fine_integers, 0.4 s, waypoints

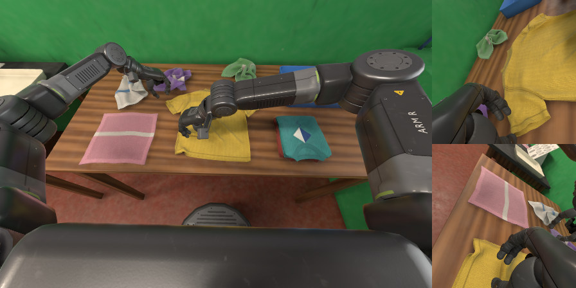R 391 94 94, -1 0 -100, 31 95 0, 28, tips 15 25 124, 24 68 125, 6 68 125, -10 40 66, -22 39 59. L 612 257 90, 0 0 -100, -63 78 0, 28, tips 15 -25 125, 24 -69 125, 6 -68 125, -10 -40 66, -22 -40 59. Base. Camera 82 4 565, 50 1 -87, 2 -100 0
39051,9425,9371,-4869,-30984,34,2780,1465,2534,12437,2381,6818,12496,636,6809,12494,-980,4025,6593,-2170,3901,5929,61195,25738,8983,10438,-29586,56,2808,1467,-2535,12460,2378,-6856,12538,610,-6831,12540,-974,-4032,6631,-2162,-3959,5911,0,0,0

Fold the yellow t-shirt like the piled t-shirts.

37421,16663,4886,-411,-31356,35,2775,1478,2514,12440,2384,6836,12500,634,6827,12500,-981,4028,6608,-2153,3902,5932,63342,24798,4843,6956,-30657,66,2829,1495,-2451,12489,2417,-6852,12568,606,-6902,12576,-976,-4034,6645,-2146,-3960,5915,-2,4,0
